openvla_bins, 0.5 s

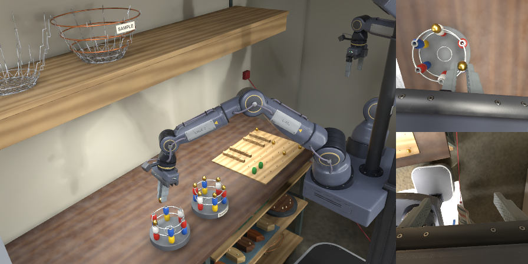R 747 -294 1731, 5 87 48, 73 -36 59, 110. L -131 238 1321, -14 93 35, -60 -36 71, 15. Base. Camera 993, -4 -87 -48

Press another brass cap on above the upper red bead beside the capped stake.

128 128 128 128 128 128 255 105 140 113 128 128 128 0 128 128 128
